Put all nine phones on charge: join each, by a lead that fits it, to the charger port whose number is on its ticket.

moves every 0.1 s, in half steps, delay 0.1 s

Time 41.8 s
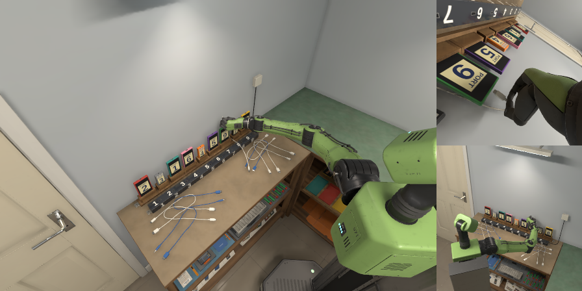C546 R506710504440509580420502440000t516538607i519550608m506545563r490543556e609684437

R501506498
R504506495500498497500
R505506494
R504506495500498497500t503514491i503488491
R502508497498498499500t503516489i503486489
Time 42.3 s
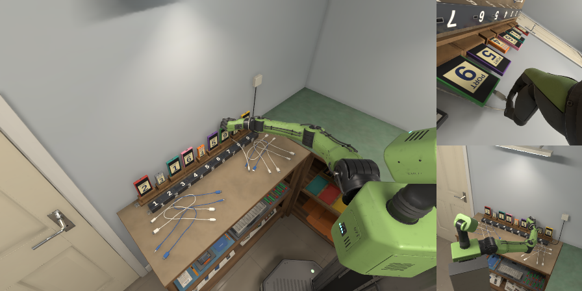C546 R507710503439510579421503439000t516538607i519550608m506545563r490543556e609683437

R501512498t504518488i504484488
Rt504520486i504482486
R499512502498502499500t505522484i505481484
Rt505523483i505480483
hold
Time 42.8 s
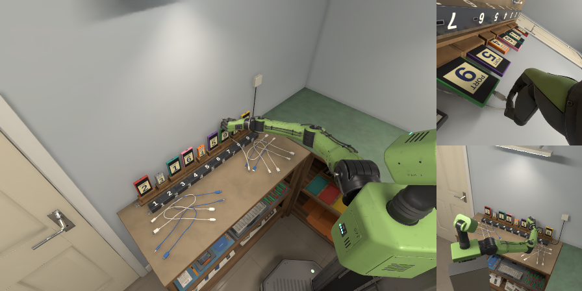C546 R507710503439510579421503439000t516538608i519550608m506545563r490543556e610683437

R502512501
hold
hold
hold
hold
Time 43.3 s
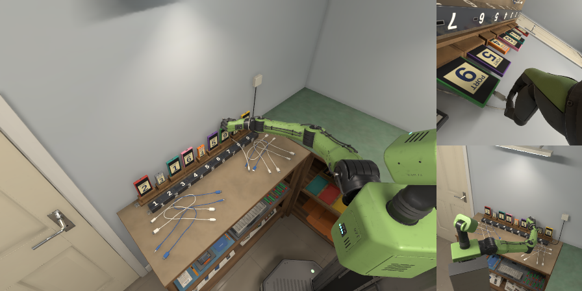C546 R507711503439510579421503439000t516538608i519550608m506545563r490543556e610683437

R502514501
R502518501
R502522501
R500528503497502500500
R500532503497504500500
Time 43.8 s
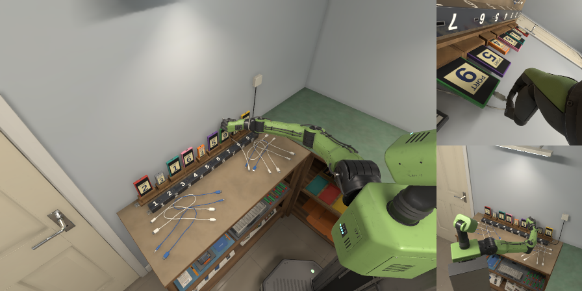C546 R507711503439509579421503439000t516538608i519550608m506545563r490543556e609684437

R499536504
R499530504500502500500
R502534504
R501536506497502500500
hold
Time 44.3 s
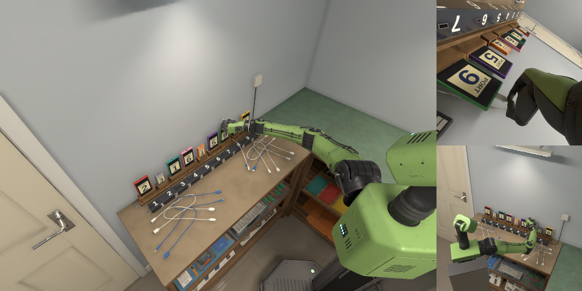C546 R507713502440508580420502440000t512539607i519551609m506545563r490543556e608687436

hold
R495508506498500499500
hold
hold
R502508501
